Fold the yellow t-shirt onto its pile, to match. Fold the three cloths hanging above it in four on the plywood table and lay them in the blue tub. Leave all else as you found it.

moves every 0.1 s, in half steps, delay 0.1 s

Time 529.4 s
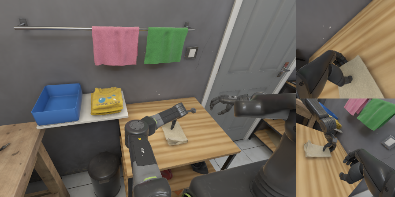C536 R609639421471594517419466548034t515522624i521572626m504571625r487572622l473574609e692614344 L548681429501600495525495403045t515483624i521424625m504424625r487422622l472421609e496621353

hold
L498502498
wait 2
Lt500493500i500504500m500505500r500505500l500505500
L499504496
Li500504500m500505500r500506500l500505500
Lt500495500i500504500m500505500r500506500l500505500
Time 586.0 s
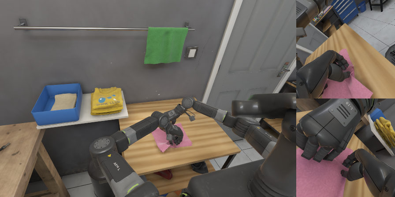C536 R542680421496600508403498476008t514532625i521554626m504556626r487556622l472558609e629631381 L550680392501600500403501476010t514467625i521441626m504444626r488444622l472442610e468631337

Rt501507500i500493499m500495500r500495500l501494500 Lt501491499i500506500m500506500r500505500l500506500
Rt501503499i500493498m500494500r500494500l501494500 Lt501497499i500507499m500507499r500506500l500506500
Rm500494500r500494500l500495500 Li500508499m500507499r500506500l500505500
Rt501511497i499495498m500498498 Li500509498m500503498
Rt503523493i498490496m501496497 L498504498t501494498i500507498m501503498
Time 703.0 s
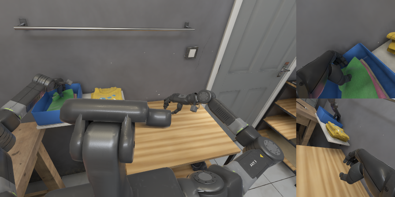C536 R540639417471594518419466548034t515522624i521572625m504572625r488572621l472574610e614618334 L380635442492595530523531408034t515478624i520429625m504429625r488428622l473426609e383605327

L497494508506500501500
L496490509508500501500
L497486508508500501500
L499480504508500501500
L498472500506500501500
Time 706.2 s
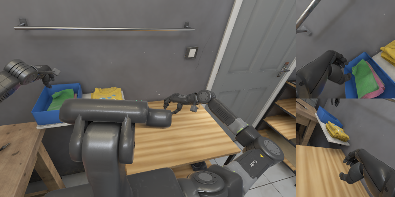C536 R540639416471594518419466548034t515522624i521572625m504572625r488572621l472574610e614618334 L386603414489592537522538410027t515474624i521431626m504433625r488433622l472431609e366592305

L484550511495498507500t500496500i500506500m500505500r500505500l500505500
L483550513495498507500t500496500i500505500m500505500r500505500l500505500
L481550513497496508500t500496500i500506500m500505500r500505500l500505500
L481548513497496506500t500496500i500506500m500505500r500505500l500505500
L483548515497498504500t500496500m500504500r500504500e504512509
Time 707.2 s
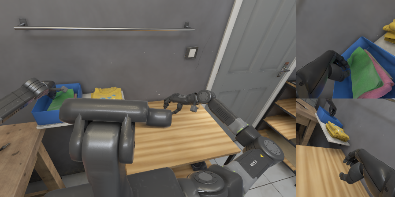C536 R540639417471594518419466548034t515522624i521572625m504572625r488572621l472574610e614618334 L377630423479593530522534409002t515462623i521446625m504444625r488443622l472441609e368601310

L488534520m500499500
L491522517
L494510509
hold
hold
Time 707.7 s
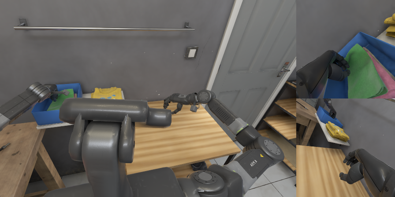C536 R540639417471594518419466548034t515522624i521572625m504572625r488572621l472574610e614618334 L375637428479593530522534409004t515463624i521444625m504444625r488443622l472441609e371605314

hold
L498498500
L497496504
L499496508
L498496510
L496498509
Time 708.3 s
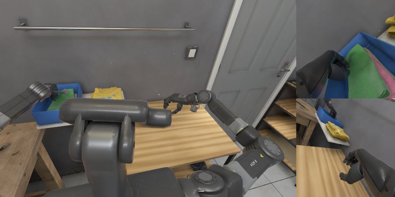C536 R540639417471594518419466548034t515522624i521572625m504572625r488572621l472574610e614618334 L374636429479593530522534409004t515463624i521444625m504444625r488443622l472441609e372605315

L496498509
L494496509502498500500
L497496508
L497498508
L496498509
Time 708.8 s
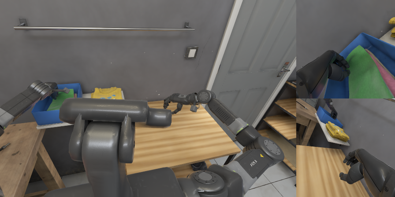C536 R540639417471594518419466548034t515522624i521572625m504572625r488572621l472574610e614618334 L373636432478593530523535409004t515463624i521444625m504444625r488443622l472441609e374605318

L496496509
L496496509502500500500
L496496509
L496498509e509494508
L496498509
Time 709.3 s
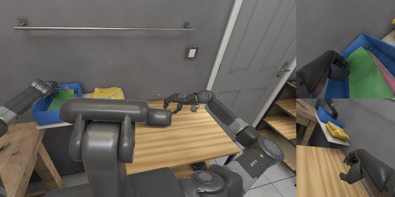C536 R540639417471594518419466548034t515522624i521572625m504572625r488572621l472574610e614618334 L373636435478593531523535409004t515463624i521444625m504444625r488443622l472441609e376605320

L497496508502500500500
L497496508
L495496507502500500500
L496496509
L496496509502500500500
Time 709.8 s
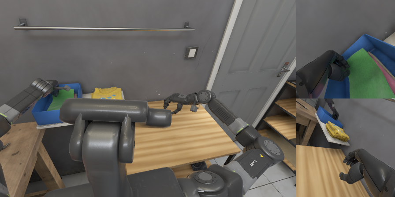C536 R540639417471594518419466548034t515522624i521572625m504572625r488572621l472574610e614618334 L372636438478592532522536410004t515463624i521444625m504444625r488443622l472441609e378604322

L496498509
L496498509502500500500
L497496508
L495496507502500500500
L496496509
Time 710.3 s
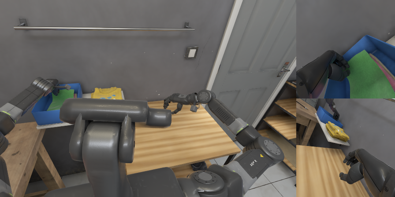C536 R540639417471594518419466548034t515522624i521572625m504572625r488572621l472574610e614618334 L371636441478592533522538410004t515463624i521444625m504444625r488443622l472441609e380605325

L496498509502500500500
L496496509
L495496507502500500500
L497496506
L498498502502500500500
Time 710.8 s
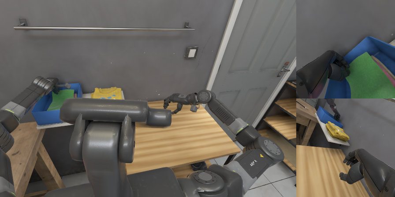C536 R540639417471594518419466548034t515522624i521572625m504572625r488572621l472574610e614618334 L370635444478591534522539410004t515463624i521444625m504444625r488443622l472441609e383605327

hold
hold
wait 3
L498500498
hold
hold
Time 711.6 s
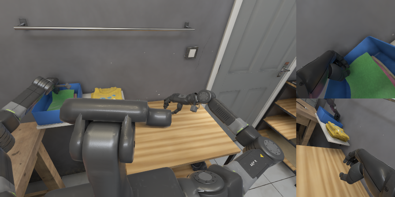C536 R540639417471594518419466548034t515522624i521572625m504572625r488572621l472574610e614618334 L370636444477591534522539411004t515463624i521444625m504444625r488443622l472441609e383605327

hold
L498484498502500500500
L501468496
L503450492504500501500
L506440489504500499500
L507438483505502497500
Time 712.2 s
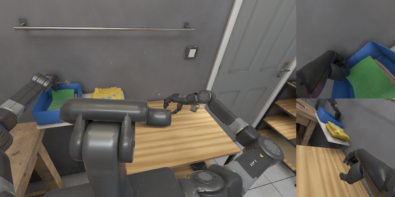C536 R540639417471594518419466548034t515522624i521572625m504572625r488572621l472574610e614618334 L371629444477590536522541411004t515463624i521444625m504444625r488443622l472441609e383603327

L513440476505502497500e481472480
L516444468503502494500
L519446463501502494500
L518452457499502494500
L521458453499504496500
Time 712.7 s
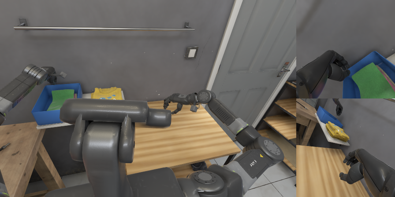C536 R540639417471594518419466548034t515522624i521572625m504572625r488572621l472574610e614618334 L375613436482590539522542412004t515463624i521444625m504444625r488443622l472441609e376596319

L523462451499504496500
L523464449499502494500
L524466447497502493500
L524468447497502493500e480484466
L526470446499502496500
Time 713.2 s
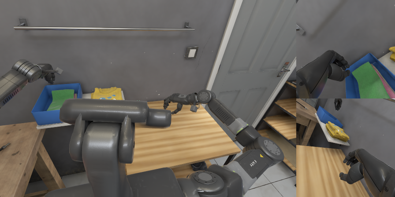C536 R540639417471594518419466548034t515522624i521572625m504572625r488572621l472574610e614618334 L381605424486591538522540411004t515463624i521444625m504444625r488443622l472441609e371594312

L526474448499502494500
L520482455
L514486468499502496500
L508492481
L501496492
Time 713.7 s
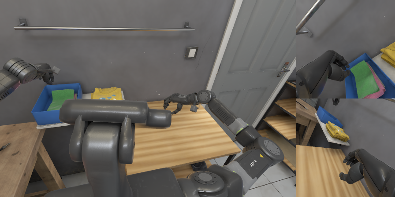C536 R540639416471594518419466548034t515522624i521572625m504572625r488572621l472574610e614618334 L387600414491592538522539411004t515463624i521444625m504444625r488443622l472441609e366592305

hold
hold
hold
L493504507500500502500
L484510520
L474520534501498504500
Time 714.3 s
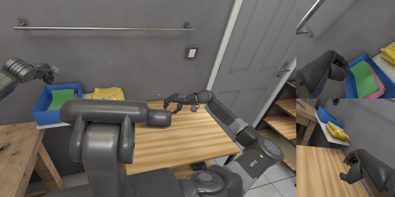C536 R540639416471594518419466548034t515522624i521572625m504572625r488572621l472574610e614618334 L386601415490592538522539410004t515463624i521444625m504444625r488443622l472441609e367592306

L468528541501496506500
L467534545501496508500
L467532545501498506500e517508528
L469534545501498506500e521510532
L469536545501496506500e523508531
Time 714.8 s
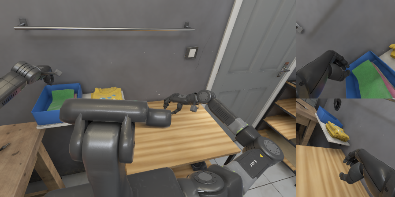C536 R540639417471594518419466548034t515522624i521572625m504572625r488572621l472574610e614618334 L377610428484591537522540411004t515463624i521444625m504444625r488443622l472441609e371595313

L471538546501496508500e527514540
L473536546501498508500e530516538
L478540545499498506500e534516539
L478542543499496504500
L482552531
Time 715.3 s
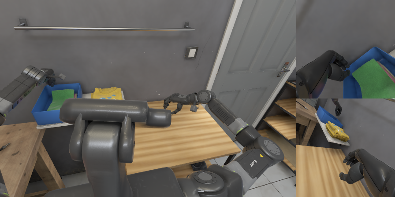C536 R540639417471594518419466548034t515522624i521572625m504572625r488572621l472574610e614618334 L370621440478591535522540411004t515463624i521444625m504444625r488443622l472441609e379598323

L486556520502500502500
L490548508502500502500
L494534501
L498518498
hold
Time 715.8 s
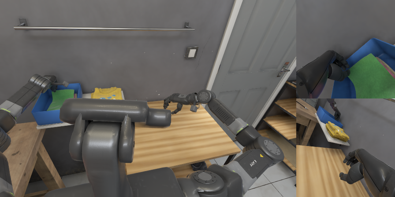C536 R540639417471594518419466548034t515522624i521572625m504572625r488572621l472574610e614618334 L368632443477591536522540411004t515463624i521444625m504444625r488443622l472441609e381603326

hold
L498498498
hold
L498502498
L498506498
L498510498
L501510496
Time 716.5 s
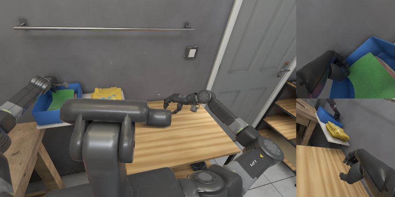C536 R540639417471594518419466548034t515522624i521572625m504572625r488572621l472574610e614618334 L368633443477590536522541411004t515463624i521444625m504444625r488443622l472441609e381604326

L501510496
L499510496
L498510498
L498510498
L498510498
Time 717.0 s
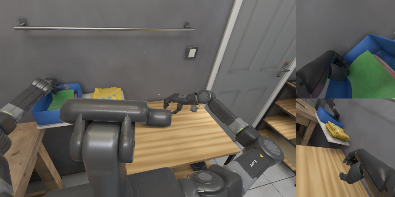C536 R540639417471594518419466548034t515522624i521572625m504572625r488572621l472574610e614618334 L368636443477590536522541411004t515463624i521444625m504444625r488443622l472441609e381606325

L498510498
L500510498
L500510498
L501510496
L499510496
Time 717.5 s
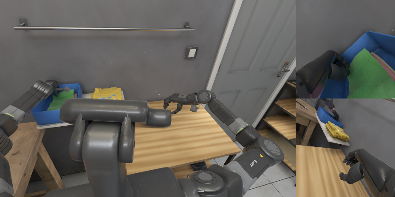C536 R540639417471594518419466548034t515522624i521572625m504572625r488572621l472574610e614618334 L368639443477590536522541411004t515463624i521444625m504444625r488443622l472441609e381608325

L498510498
L498510498
L498510498
L498510498
L498506498t500500501
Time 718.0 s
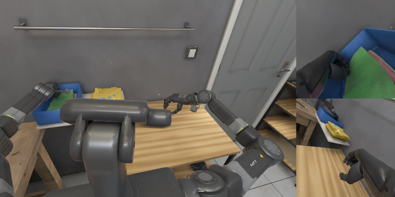C536 R540639417471594518419466548034t515522624i521572625m504572625r488572621l472574610e614618334 L368642443477590536522541411004t515463624i521444625m504444625r488443622l472441609e381609325

hold
Lt499501501
hold
hold
L498492498
L501478496t499502500e500484500
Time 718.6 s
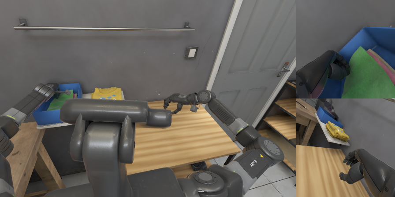C536 R540639417471594518419466548034t515522624i521572625m504572625r488572621l472574610e614618334 L368643443477590536522541411003t515462625i521444625m504444625r488443622l472441609e381610325

L501460494
L501442492t500501500
L504436491
L508432491502502498500
L508436489503502496500
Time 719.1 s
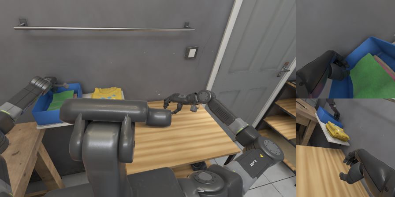C536 R540639417471594518419466548034t515522624i521572625m504572625r488572621l472574610e614618334 L369631442477590536522541411005t514463625i521444625m504444625r488443622l472441609e380604325

L509436485503502496500
L512436480503502496500
L513440474503502496500e485470481
L518444469
L519450463501500496500
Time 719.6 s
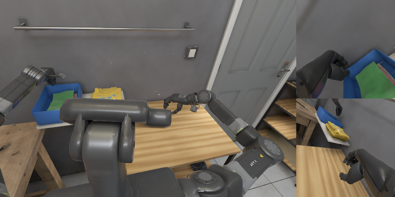C536 R540639417471594518419466548034t515522624i521572625m504572625r488572621l472574610e614618334 L372616438480590539521543412005t515463625i521444625m504444625r488443622l472441609e378598321

L524456458499502496500
L523462453499502496500
L525466450499502496500
L526470448
L525476452499502496500
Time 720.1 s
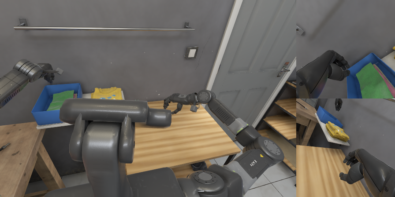C536 R540639417471594518419466548034t515522624i521572625m504572625r488572621l472574610e614618334 L380605425484591539522542412005t515463625i521444625m504444625r488443622l472441609e371593312

L519484461
L511490475
hold
hold
hold
